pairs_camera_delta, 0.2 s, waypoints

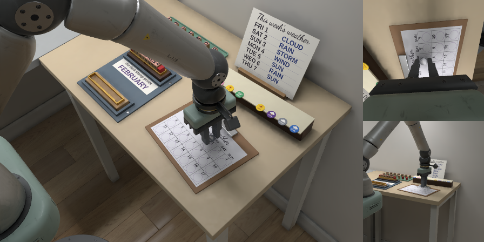R 71 36 894, 9 61 79, -83 48 -28, 21. Camera 1548, -9 -61 -79

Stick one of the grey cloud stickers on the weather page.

position x=-7 y=+10 z=+1 rotation rx=+0.0 ry=+0.5 rz=+0.9 grip=-2
